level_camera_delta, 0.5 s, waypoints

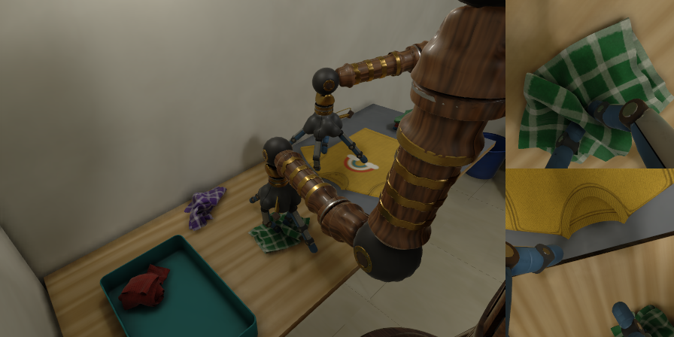R 195 654 991, -1 100 1, -37 0 -93, 90, tips 0 -55 179, 146 0 158, 0 55 179, -145 0 158. L 30 759 767, 0 100 0, -80 0 -60, 8, tips 0 11 179, 146 0 157, 0 -16 179, -146 0 157. Base. Camera 778, -4 57 82, 100 8 0

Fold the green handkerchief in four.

R500500500t500500500i500500500m500500500r499500499 L500501500500500500492t500483493i497500502m499522489r503500503 B500500500
